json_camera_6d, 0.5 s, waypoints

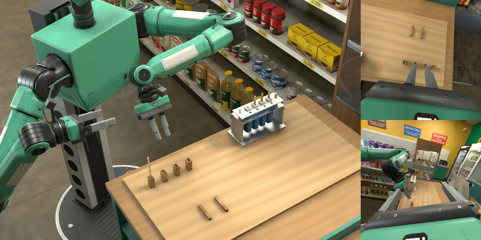R -219 -7 1484, 88 -29 37, 44 21 -88, 110. L -58 48 1698, 33 93 16, -86 37 -36, 23. Base. Camera 1316, -5 -76 -64
{"right": {"position": [-0.219, -0.007, 1.484], "rotation": [-0.175, -0.935, -0.307, 0.436, 0.207, -0.876], "gripper": 0.110}, "left": {"position": [-0.058, 0.048, 1.698], "rotation": [0.392, 0.021, -0.920, -0.858, 0.370, -0.357], "gripper": 0.023}, "base": [0.000, 0.000, 0.000]}

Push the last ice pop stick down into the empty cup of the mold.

{"right": {"position": [-0.219, -0.007, 1.484], "rotation": [-0.175, -0.936, -0.306, 0.436, 0.205, -0.876], "gripper": 0.110}, "left": {"position": [-0.123, 0.083, 1.672], "rotation": [0.391, 0.013, -0.920, -0.858, 0.366, -0.359], "gripper": 0.026}, "base": [0.000, 0.000, 0.000]}
